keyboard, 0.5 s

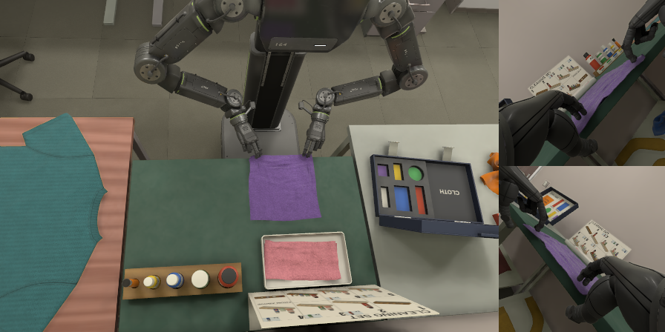R 115 1029 461, 25 85 -46, 40 -53 -75, 42, tips 13 12 104, 20 66 105, 5 67 105, -8 33 56, -18 33 50. L 311 1028 473, -13 85 -52, 21 53 82, 42, tips 13 -12 104, 20 -66 105, 5 -67 106, -8 -34 55, -18 -33 50. Base. Camera 1814, 9 93 36, 100 -9 0

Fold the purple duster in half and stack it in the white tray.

R> d8 f8 s21 k17 l9 x1 L> a4 f8 s24 k18 j5
